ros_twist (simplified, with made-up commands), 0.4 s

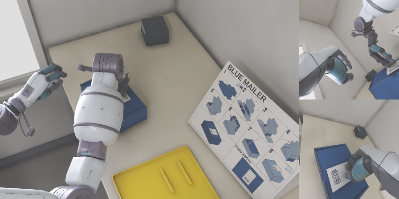R 718 24 104, -12 -8 -99, 82 56 -14, 14, tips 22 43 154, 30 80 156, 5 73 154. L 557 152 183, 84 32 -44, -47 1 -88, 15, tips 21 -40 153, 29 -75 155, 6 -76 155. Base. Camera 290 -752 1141, 38 51 -77, 80 -60 0

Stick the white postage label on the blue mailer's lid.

right_twist: {linear: {x: -0.023, y: 0.000, z: 0.013}, angular: {x: 0.00, y: 0.00, z: 0.00}}
right_gripper: {position: 0.010}
right_thumb: {thumb_x: 0.000, thumb_y: 0.000, thumb_z: 0.000}
right_index: {index_x: -0.001, index_y: -0.012, index_z: -0.003}
right_middle: {middle_x: 0.000, middle_y: 0.000, middle_z: 0.000}
left_twist: {linear: {x: -0.003, y: 0.010, z: 0.008}, angular: {x: 0.00, y: 0.00, z: 0.00}}
left_gripper: {position: 0.014}
left_thumb: {thumb_x: 0.000, thumb_y: 0.000, thumb_z: 0.000}
left_index: {index_x: 0.000, index_y: 0.000, index_z: 0.000}
left_middle: {middle_x: 0.000, middle_y: 0.000, middle_z: 0.000}
cmd_vel: {linear: {x: 0.000, y: 0.000}, angular: {z: 0.000}}
